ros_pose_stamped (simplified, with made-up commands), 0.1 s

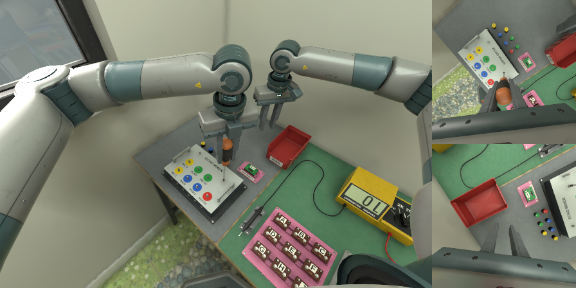R 604 -312 124, 1 0 -100, 1 100 0, 30. L 449 -113 187, 0 0 -100, 12 -99 0, 29. Base. Head -12 49. Camera 132 -18 621, 64 -13 -75, -21 -98 0
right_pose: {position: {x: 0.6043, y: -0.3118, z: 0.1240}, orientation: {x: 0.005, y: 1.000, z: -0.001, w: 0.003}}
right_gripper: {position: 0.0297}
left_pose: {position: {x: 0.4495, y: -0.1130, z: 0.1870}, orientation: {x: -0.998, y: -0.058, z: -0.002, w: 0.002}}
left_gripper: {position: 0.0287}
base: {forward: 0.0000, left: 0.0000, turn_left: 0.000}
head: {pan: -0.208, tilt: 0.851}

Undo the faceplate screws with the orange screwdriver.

right_pose: {position: {x: 0.6046, y: -0.3118, z: 0.1238}, orientation: {x: 0.005, y: 1.000, z: -0.001, w: 0.003}}
left_pose: {position: {x: 0.4505, y: -0.1143, z: 0.1831}, orientation: {x: -0.926, y: -0.376, z: 0.000, w: -0.001}}
left_gripper: {position: 0.0000}
base: {forward: 0.0000, left: 0.0001, turn_left: 0.000}
head: {pan: -0.206, tilt: 0.851}
